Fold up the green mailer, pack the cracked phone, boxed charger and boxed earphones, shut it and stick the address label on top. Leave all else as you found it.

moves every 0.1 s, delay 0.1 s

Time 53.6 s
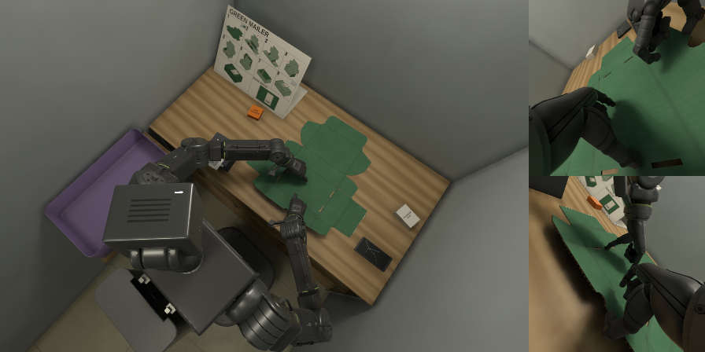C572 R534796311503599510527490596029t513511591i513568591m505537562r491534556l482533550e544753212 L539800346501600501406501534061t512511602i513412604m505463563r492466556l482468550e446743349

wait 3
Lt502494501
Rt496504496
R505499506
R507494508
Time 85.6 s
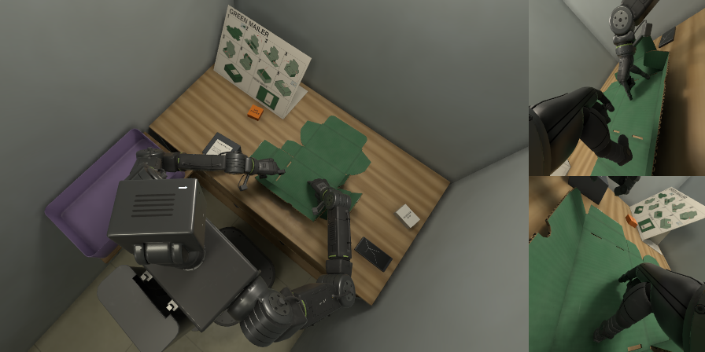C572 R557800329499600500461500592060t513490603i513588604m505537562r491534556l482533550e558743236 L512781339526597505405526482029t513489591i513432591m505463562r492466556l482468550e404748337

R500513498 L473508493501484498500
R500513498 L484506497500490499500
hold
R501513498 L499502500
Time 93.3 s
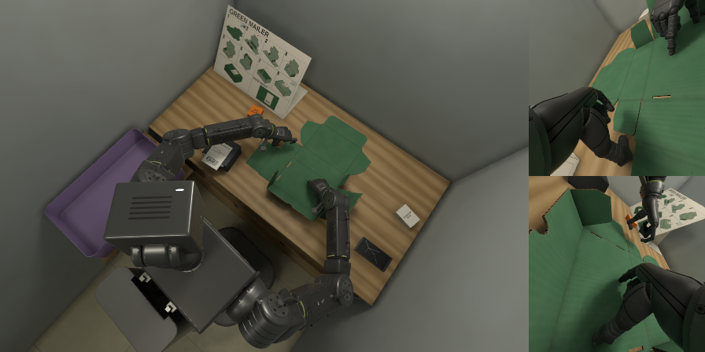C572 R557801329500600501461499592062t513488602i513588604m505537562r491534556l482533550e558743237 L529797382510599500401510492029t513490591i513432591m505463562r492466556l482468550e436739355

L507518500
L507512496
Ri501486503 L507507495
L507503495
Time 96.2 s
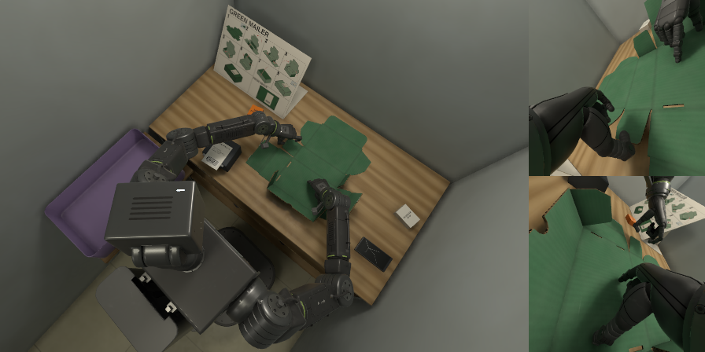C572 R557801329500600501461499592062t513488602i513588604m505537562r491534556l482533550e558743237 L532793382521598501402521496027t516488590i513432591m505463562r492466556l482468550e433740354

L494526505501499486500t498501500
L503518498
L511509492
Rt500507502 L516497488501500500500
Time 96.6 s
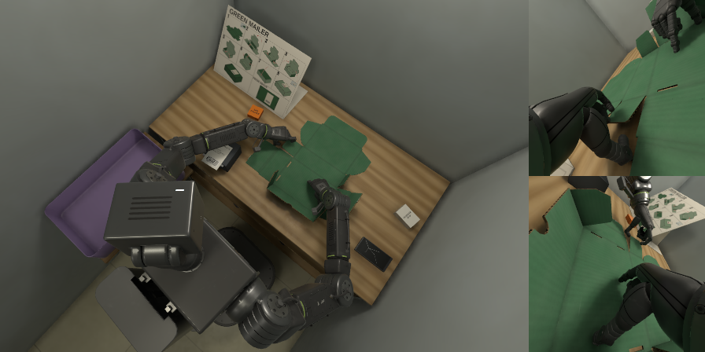C572 R557801329500600501461499592062t513488602i513588604m505537562r491534556l482533550e558743237 L531801383535593502407535495029t513489590i513432591m505463562r492466556l482468550e433745349

L518487487500500503500
L521478486
Rt500508502 L524474484e507491509
L527477480500500499500
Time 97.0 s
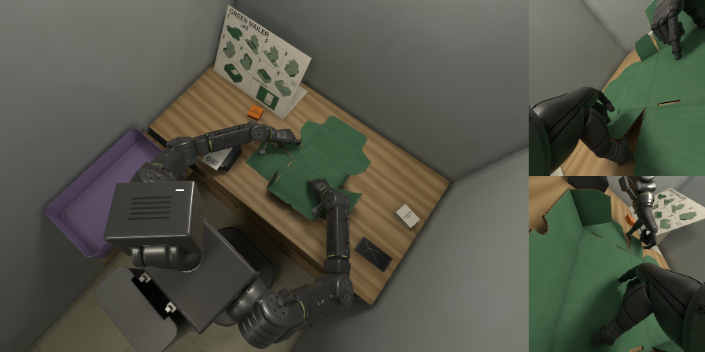C572 R557801329500600501461499592062t513487602i513588604m505537562r491534556l482533550e558743237 L537796379533594502406533495029t513489590i513432591m505463562r492466556l482468550e436743351

L531482477500500497500
L533491475500500494500
L534500475501500492500
L529509478501500492500
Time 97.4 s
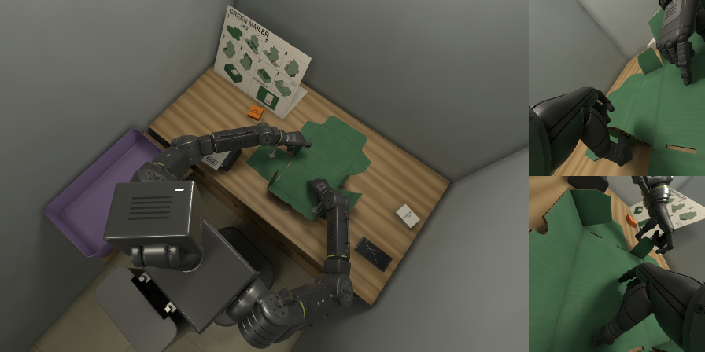C572 R557801329500600501461499592062t512488602i513588604m505537562r491534556l482533550e558743237 L547790371537593502407537495031t511491591i513432591m505463563r492466556l482468550e441744349

Ri501487503 L524517482500500492500t502499500
Rt500507501 L518519487500500493500
L513518491t501500500
L506505497500500500500t501500500
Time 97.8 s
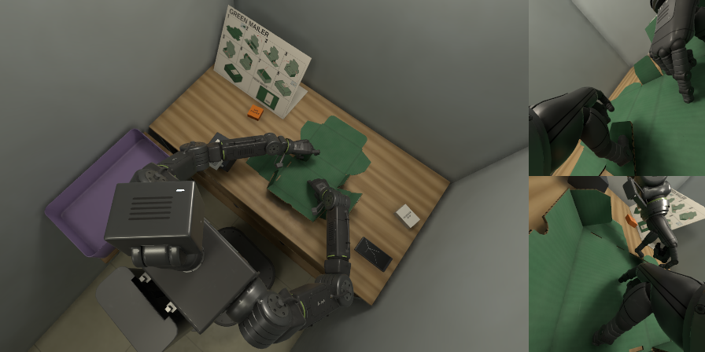C572 R557801329500600501461499592062t513488602i513588604m505537562r491534556l482533550e558743237 L555795365546589502411546496029t513490591i513432591m505463562r492466556l482468550e447746345

L498489503500500505500
L487472512500500511500e486488518
L477461519499499516500
Ri500486503 L475461522499499517500
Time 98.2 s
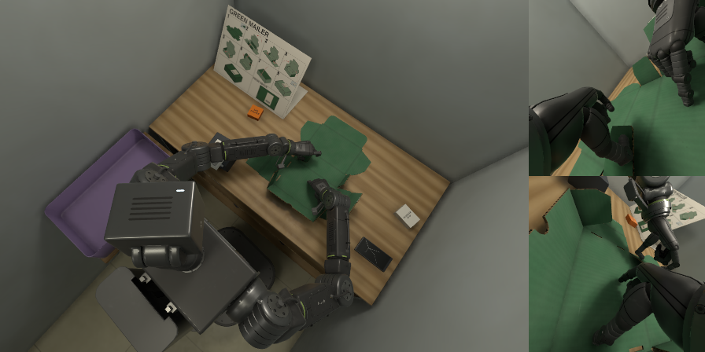C572 R557801329500600501461499592062t513488602i513588604m505537562r491534556l482533550e558743237 L553791366539592502408539496029t513490591i513432591m505463562r492466556l482468550e444743349

Rt499507502 L478468520499499514500
L485481513500500509500t499500500
L493491507500500505500
hold
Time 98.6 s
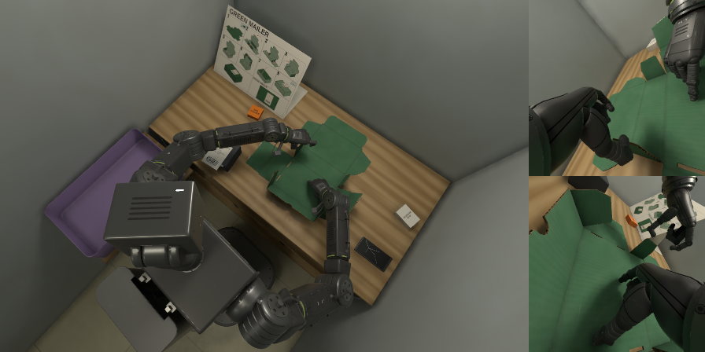C572 R557801329500600501461499592062t512487602i512588604m505537562r491534556l482533550e558743237 L546781372526597502403526495029t513490591i513432591m505463562r492466556l482468550e441739355

Rt500508501
Ri501487503
Rt500507501
hold
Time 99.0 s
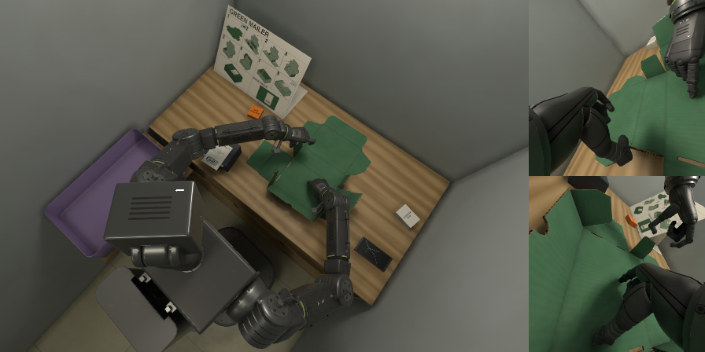C572 R557801329500600501461499592062t512488602i513588604m505537562r491534556l482533550e558743237 L546780372524597502403524495029t513489591i513432591m505463562r492466556l482468550e441738355

hold
hold
Rt500507502
hold
Rt500508502
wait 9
Rt500507501
hold
hold
hold
Rt500508502
Rt500507501
hold
hold
hold
Rt500508502
hold
hold
hold
hold
Rt499509502 Lt501502504i500496505m500500505
Lt502508511i502489512m499494523
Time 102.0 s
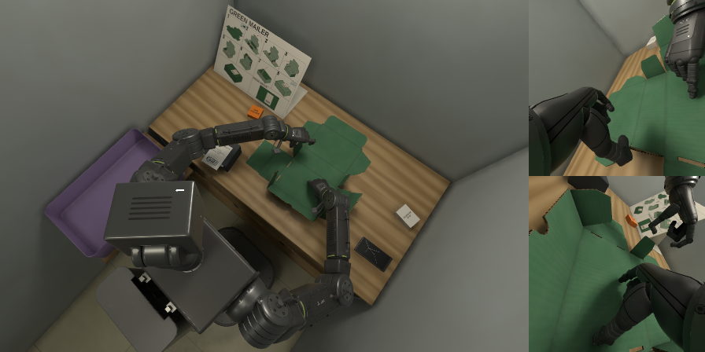C572 R557801329500600501461499592062t512488602i513588604m505537562r491534556l482533550e558743237 L546780372524597502403524495030t513490592i513431593m505463563r492466556l482468550e441738355

Lt500515512i504483512m499472538
Lt500518508i506487508m500453536
Lt501512503m501457519
Rt500509502 Lt499505500i504496500m501471504
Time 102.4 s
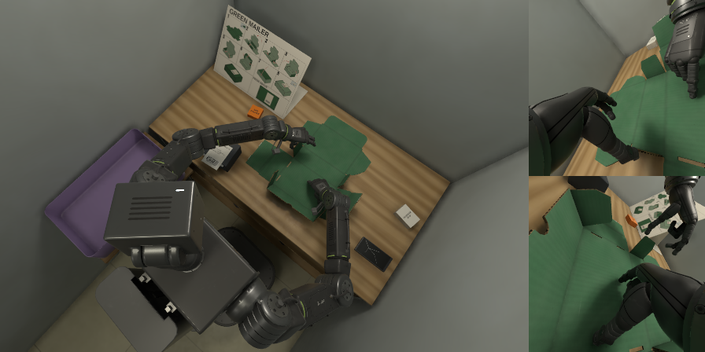C572 R557801329500600501461499592062t512488602i513588604m505537562r491534556l482533550e558743237 L546780372524597502403524495078t514509604i518413605m504423606r492466556l482468550e441738355

Lt499502499
hold
Ri501487503
Lt500499500i500501500m500501500
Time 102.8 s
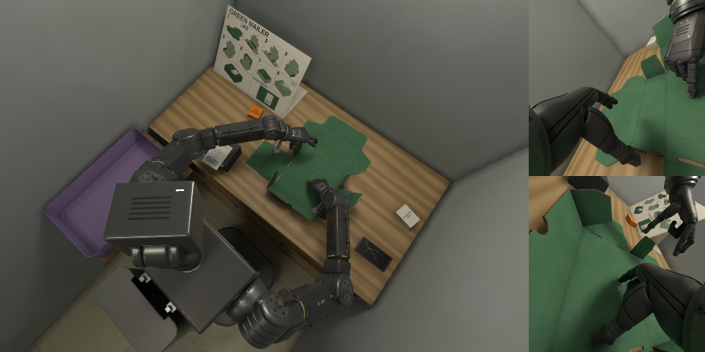C572 R557801329500600501461499592062t512488602i513588604m505537562r491534556l482533550e558743237 L546780372524597502403524495081t513510603i520412605m505411605r492466556l482468550e441738355

Rt499508502 L500499502501503503500t500489501i500506500m500507500
L500496504504509507500t500483501i500511500m500513500
L499494506507513511500t500484501i500510500m500513500
Rt500508501 L499494508508515513500t500486500i500511499m500512500
L499493508509516514500t500488500i500512500m500512500
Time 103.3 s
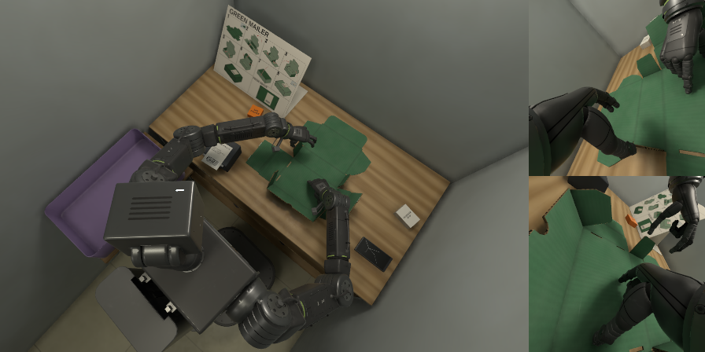C572 R557801329500600501461499592062t512488602i513588604m505537562r491534556l482533550e558743237 L545779374517598505402516506057t513494604i520424605m505424605r492466556l482468550e444734358

Ri501487503 L498493508509516514500t500495500i500512500m500512500
L498493508509516514500t500496500i500506500m500505500
L498493508509516513500t500501500i500501500
L499498507508514512500t500496500i500501500m500501500r500500499
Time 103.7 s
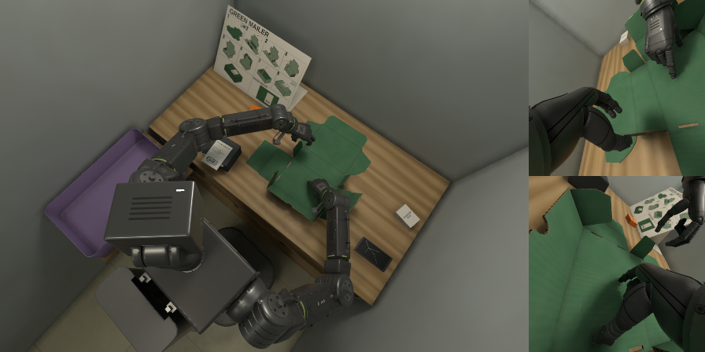C572 R557801329500600501461499592062t513488602i513588604m505537562r491534556l482533550e558743237 L544777377502599514403499525037t513486604i520436605m505435605r492466556l482468550e450728360

L499506506506512510500t500499500i500502500m500502500
L499519504505508508500t500497500
L500531503t500492499i500505499m500504499r500500498l501499499
Rt499508502 L500535501501502502500t500498500i500501500m500501500r500500501l501500500
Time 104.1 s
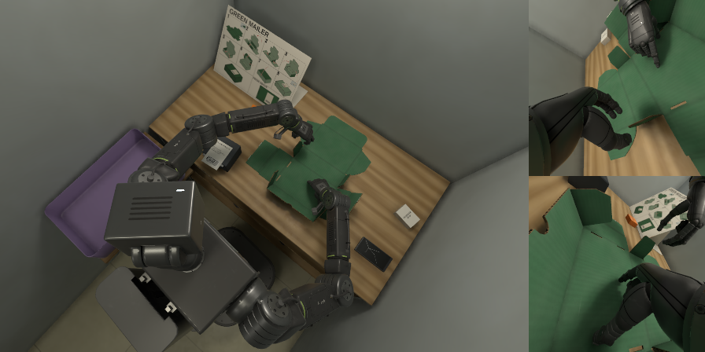C572 R557801329500600501461499592062t513488602i513588604m505537562r491534556l482533550e558743237 L543780379494597522408486538034t513484604i520437605m505437605r492466555l482468550e455727359

L501533500t500502500i500499500r500500501l500500501
L500523500l500500501
hold
Rt499509502 L500505500
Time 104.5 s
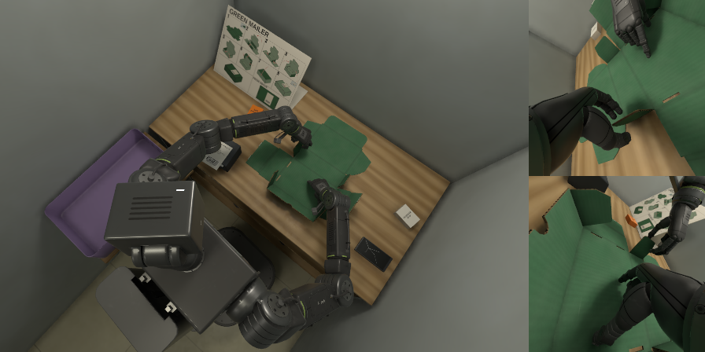C572 R557801329500600501461499592062t513488602i513588604m505537562r491534556l482533550e558743237 L543790379493597522409485538033t513483604i520438605m505438605r492466556l482467550e457729357

hold
Lt500495500i500504500m500504500
hold
Li500504500m500505500
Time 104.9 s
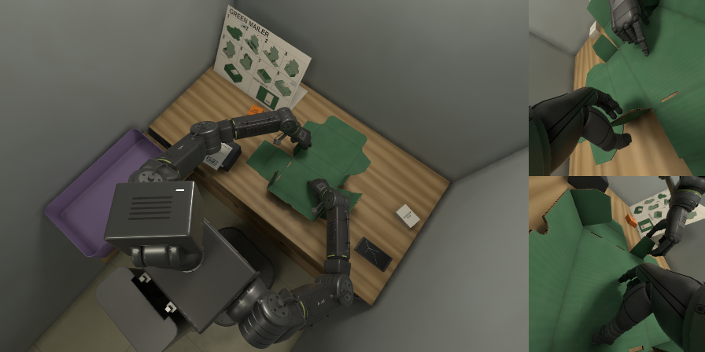C572 R557801329500600501461499592062t513488602i513588604m505537562r491534556l482533550e558743237 L543790379493597522409485538030t513482604i520439605m505440605r492466556l482467550e457730357

Lt500496500i500504500m501504500
Li500504500m501504500
Lt500497500i500504500m500505500
Lt500497500i500504500m500505500
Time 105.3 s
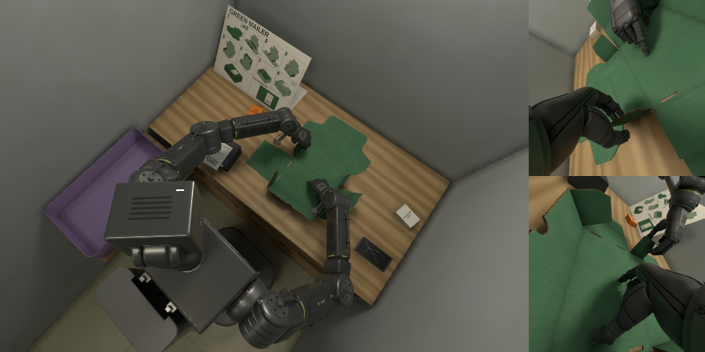C572 R557801329500600501461499592062t513488602i513588604m505537562r491534556l482533550e558743237 L543790379493597522409485538020t513477604i520444605m506445605r492466556l482467550e457730357

Lt499497500i500504500m500505500
Lt499497500i500504500m500505500
Rt498508502 Lt500496500i500504500m500505500
Lt500496500i500504500m500505500
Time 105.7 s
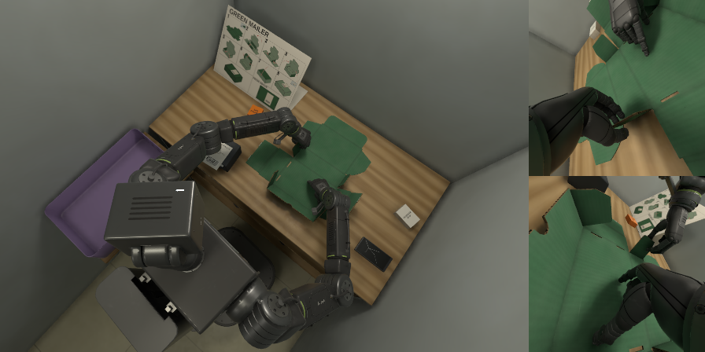C572 R557801329500600501461499592062t513488602i513588604m505537562r491534556l482533550e558743237 L543790379493597522409485538012t512474604i520449605m505451605r492466556l482467550e457730357

Ri500487503 Lt500496500i500504500m500505500
Rt499508501 Lt500501500i500505500m500501500
Li500505500m500500499
Li500505500
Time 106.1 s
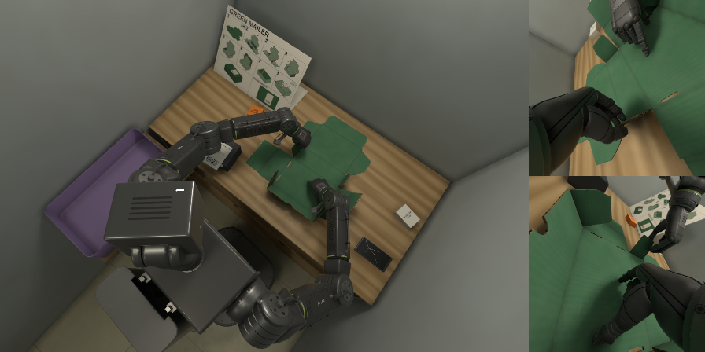C572 R557801329500600501461499592062t512488602i513588604m505537562r491534556l482533550e558743237 L543790379493597522409485538007t512473605i520454605m506453606r492466556l482467550e457730357

Rt499507501 Lt501495499i499501499m499504499
Lt501489497i499502498m499507498r500500498l500500498
Rt499508502 Lt501485496i498504498m499508497
Li499504498m500509496r500500497l501500498
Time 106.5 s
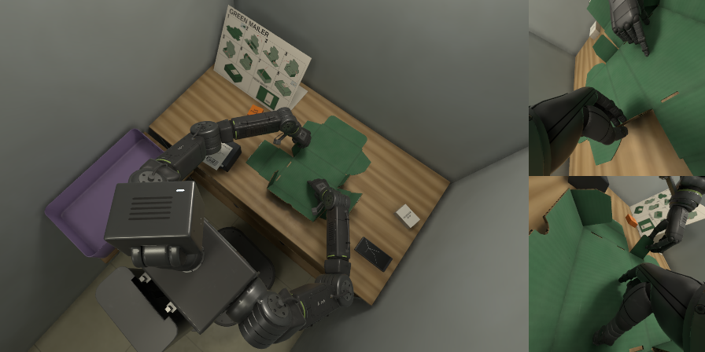C572 R557801329500600501461499592062t512488602i513588604m505537562r491534556l482533550e558743237 L543790379493597522409485538003t513471604i520456604m505453606r492466555l482467549e457730357

Ll501500498
Lt501490497m499510495r500500498
Lt501491497r500500498l500500498
Rt499508501
Rt499507501 Lr500500498l500500498
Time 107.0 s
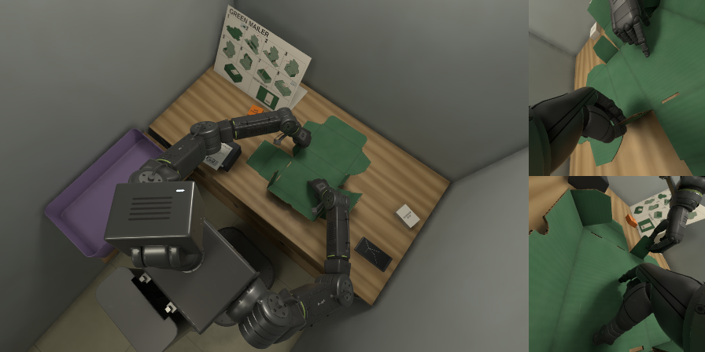C572 R557801329500600501461499592062t512488602i513588604m505537562r491534556l482533550e558743237 L543790378494597522409486539002t512469604i519456604m505453606r492466551l482467546e457730357

hold
Ri501486503 Lr500500498l500499498
Rt499508502 L500499499503500500500
L498495492506501497500
L494491484510502495500m499511494r500499499l500499499
L489488477514503492500
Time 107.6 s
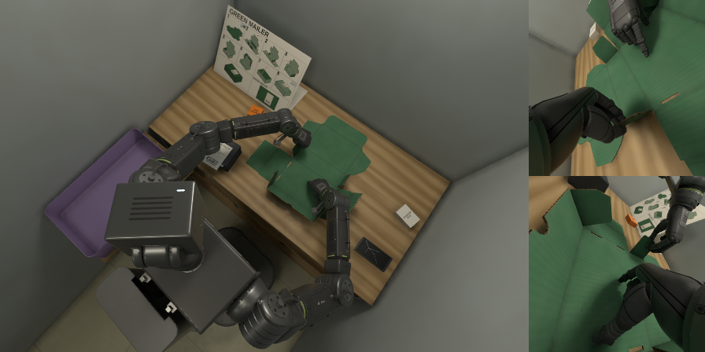C572 R557801329499600501461499592062t513487602i513588604m505537562r491534556l482533550e558743237 L543789377496597526409486539001t512469604i519457604m505453606r492466549l482466544e453731358

L485490472516505490500
Rt499508502 L482493469517505489500
Rt499508501 L481498467517506489500i500502499r499499499
L481504467517506488500
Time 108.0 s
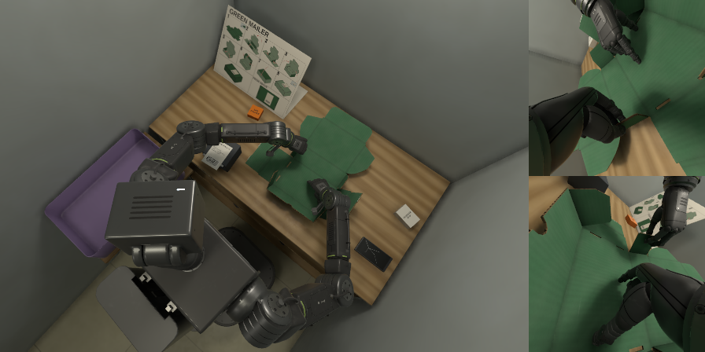C572 R557801329499600501461499592062t513487602i513587604m505537562r491534556l482533550e558743237 L538785369509590544409489541000t510469604i519458604m504455605r492466548l482465543e440735358

L484509469515502489500
L489512474513495490500t504490497m501507497r500499499e479525479
Ri500486503 L495513479511489491500
L499514482510484492500
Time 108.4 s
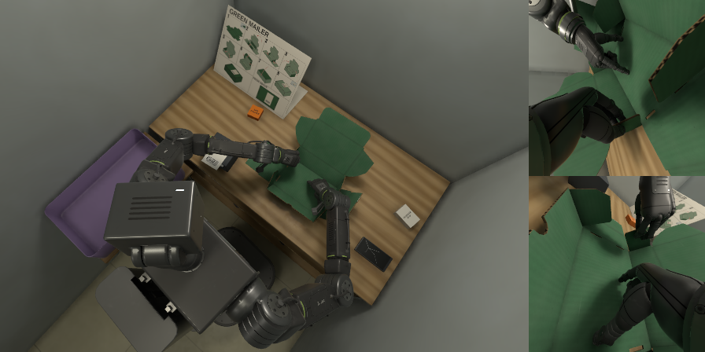C572 R557801329500600501461499592062t512488602i513588604m505537562r491534556l482533550e558743237 L533787360519579559408493539000t510469604i520458604m505457604r491464547l482465543e431742352

Ri500486503 L502514487508483493500t505489496i499502500
L503514491505485496500
L502512495503490498500
Ri500486503
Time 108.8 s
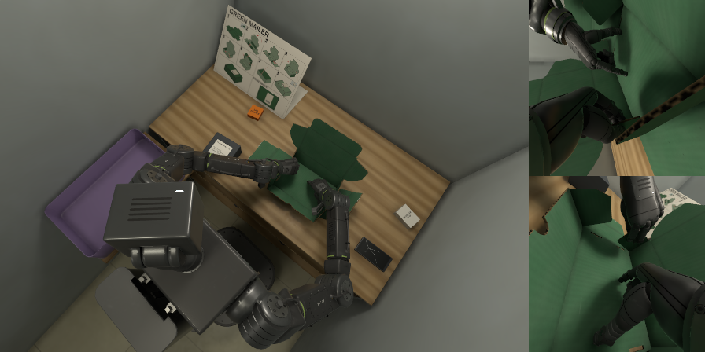C572 R557801329500600501461499592062t512488602i513588604m505537562r491534556l482533550e558743237 L534791356514572568403498522000t510469604i519458604m506457604r491464547l482465543e433751342

hold
Rt500508502 L501505502
hold
Rt501508502 Lt506488496
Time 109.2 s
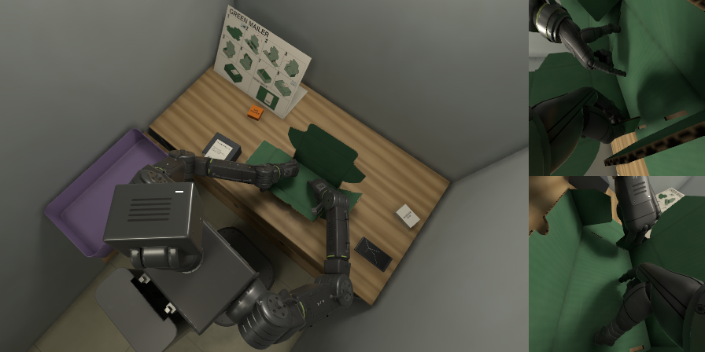C572 R557801329500600501461499592062t511488602i512588604m505537562r491534556l482533550e558743237 L534792355512571569402498520000t510469604i519458604m506457604r491464547l482465543e433751341

hold
Rt501509502
hold
Ri501486503
Rt502508502 L501504503499499500500
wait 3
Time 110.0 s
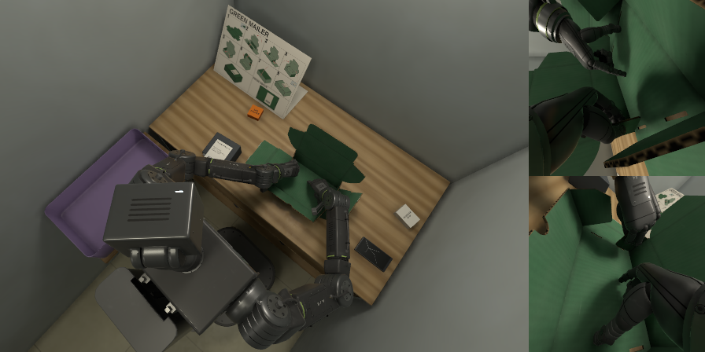C572 R557801329500600501461499592062t512488602i513588604m505537562r491534556l482533550e558743237 L534792355512572569402498519000t511469604i519458604m506457604r491464547l482465543e433751341

hold
R501505498t501509503i500487502 L500504502500500501500
R501495497500500500500t501514499i500485493
R500476497502500501500t501520492i500483490 Lt507488496m498507497
R499457497504500502500t501518488i501486488 L500504502
R497442496508500503500t501511489i501491492
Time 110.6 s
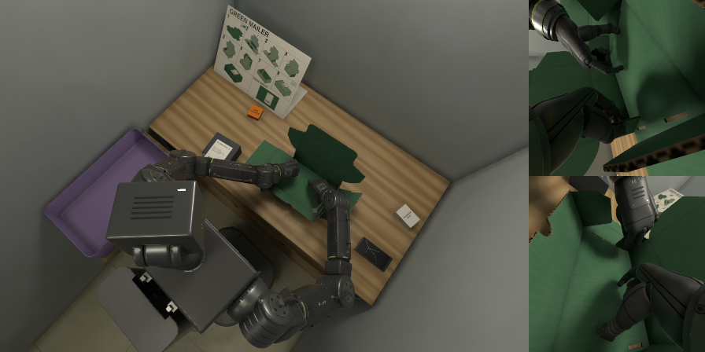C572 R557797329499600502461498592036t513505599i513571596m505537562r491534556l482533550e560742234 L534792356512572569402497519000t512469604i519458604m505458603r491464547l482465543e433751341

R493442493511502504500t501510494i501492497 Lm500505498
R485457490512507504500t499502500i500498499m500500499r500500499l501500499
R476475489510512504500t500503499i500498500m500499500r501500500l501500500e496504470
R468491488508517503500t500503499i500496499m500500499r500500499
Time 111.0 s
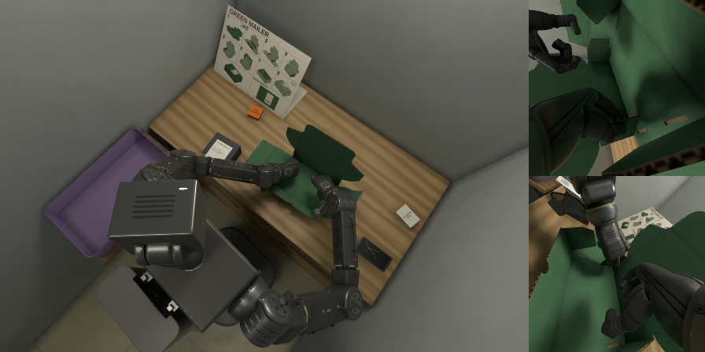C572 R554779327496599514465486593024t513514592i514564591m505537562r492534555l482533550e562740225 L534792356512572569402498519000t512469604i519458604m504458604r491464547l482465543e433751341

R463500488507519502500t501511496i502488496m500500498r500500498l500500498
R461504488507521501500t500500499i500499500m500500501r499500500l499500500
R460505489506521500500t500501500i500499500m500500501r500500501l500500501
R461505489506522500500t500497501i499505502l500500501 Lt504488496
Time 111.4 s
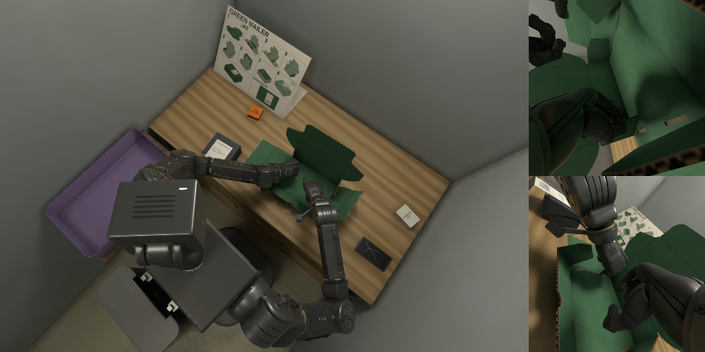C572 R542779323498597522488478597015t514519589i514558590m505536562r491534554l482533549e552748216 L534792356512572569402498519000t512469604i519458604m504458604r491464547l482465543e433751341

R462505489506522500500t500499501
R465507489506521500500
R468511490505519500500
R477520493503513500500
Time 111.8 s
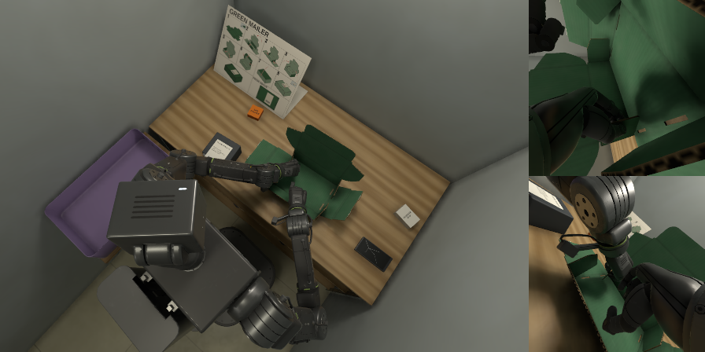C572 R530781320504596529512471595019t514517590i514561591m505537562r492534556l482533550e532758211 L534792356512572569402498519000t512469604i519458604m504458604r491464547l482465543e433751341

R487528496502508500500
R494531498
R498527500t500503500i500498500
R503519503
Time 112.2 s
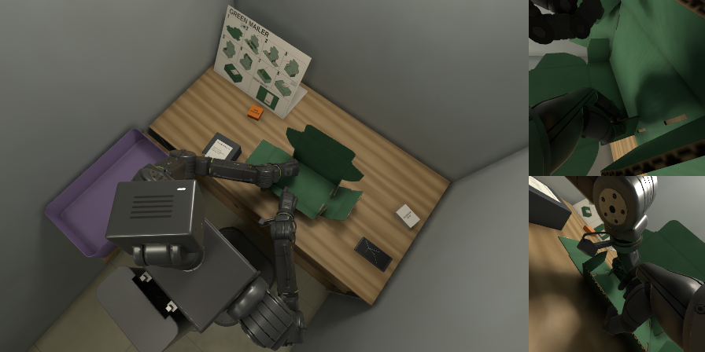C572 R526790319507595531521469593019t514517590i514561591m505537562r492534556l482533550e524761209 L534792356512572569402498519000t512469604i519458604m504458604r491464547l482465543e433751341

R506512506499500500500t501507498i501493498m500500498r500500498l500500498
R507506507t501503500i501496500m500500501r499500500l501500500
R506504506i500496501m500500501r500500501
Rt500501501i500497501m500500501r500500501l500500501
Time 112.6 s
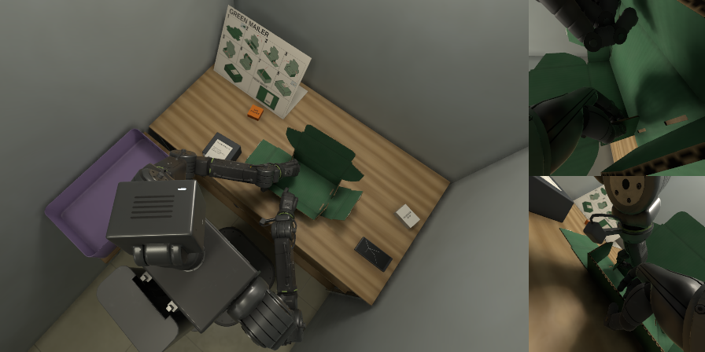C572 R527794320507595530521469593011t514523590i515556591m505536562r491534555l482533549e525761211 L534792356512572569402498519000t512469604i519458604m504458604r491464547l482465543e433751341

R501502500t500502500i500496500
R500501497t500503500i501495500
R499501496499500500500t500503500i500495500
R499500496t500503500i500495500
